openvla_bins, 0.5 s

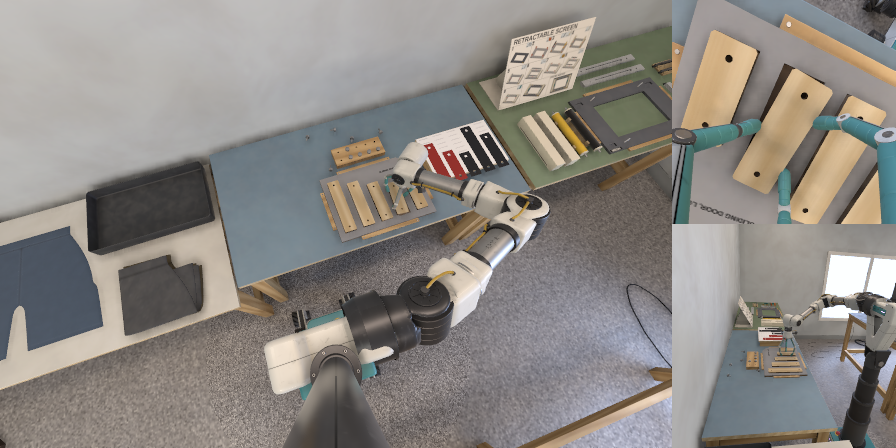R 254 -114 1230, 0 36 93, -97 22 -9, 69, tips 0 -36 200, 37 22 199, -37 22 199. Base. Camera 1137, 0 -36 -93

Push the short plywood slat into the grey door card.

131 128 125 128 123 111 79 128 128 128 128 128 128 128 128 128 128 128 128
